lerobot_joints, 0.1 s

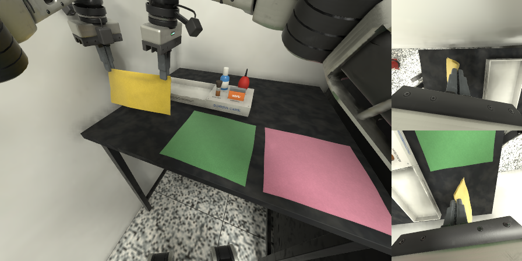R joints 115 -3 -97 47 -66 91 -14, 535 49 979, 12 14 -98, -91 42 -5, 2. L joints 112 8 -108 19 103 -101 58, 624 238 978, 11 12 -99, 75 -66 0, 2. Torso joints 243. Base. Head -5 42. Camera 122 -7 1123, 74 -7 -67, -9 -100 0
{"right_j1.pos": 115.1, "right_j2.pos": -2.9, "right_j3.pos": -97.0, "right_j4.pos": 47.2, "right_j5.pos": -66.3, "right_j6.pos": 90.6, "right_j7.pos": -14.5, "right_grip.pos": 2, "left_j1.pos": 111.7, "left_j2.pos": 7.8, "left_j3.pos": -108.5, "left_j4.pos": 19.0, "left_j5.pos": 103.3, "left_j6.pos": -100.6, "left_j7.pos": 57.7, "left_grip.pos": 2, "t1.pos": 242.7, "forward.pos": 0.0, "left.pos": 0.0, "turn_left.pos": 0.0, "pan.pos": -5.1, "tilt.pos": 42.1}

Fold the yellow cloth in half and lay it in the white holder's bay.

{"right_j1.pos": 115.0, "right_j2.pos": -2.7, "right_j3.pos": -97.0, "right_j4.pos": 47.3, "right_j5.pos": -66.3, "right_j6.pos": 90.7, "right_j7.pos": -14.5, "right_grip.pos": 4, "left_j1.pos": 111.4, "left_j2.pos": 7.2, "left_j3.pos": -108.6, "left_j4.pos": 18.1, "left_j5.pos": 103.1, "left_j6.pos": -100.5, "left_j7.pos": 57.4, "left_grip.pos": 0, "t1.pos": 242.7, "forward.pos": 43.5, "left.pos": -2.1, "turn_left.pos": -5.4, "pan.pos": -5.1, "tilt.pos": 42.1}
